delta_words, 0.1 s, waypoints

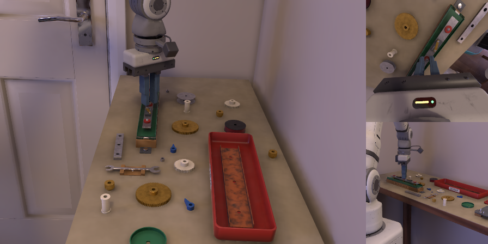R -61 385 845, 0 100 0, -78 0 -63, 13. Base. Camera 444, 2 47 89, 100 -5 0

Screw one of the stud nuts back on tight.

R right 0 tipaway 0 open 3 B500500500
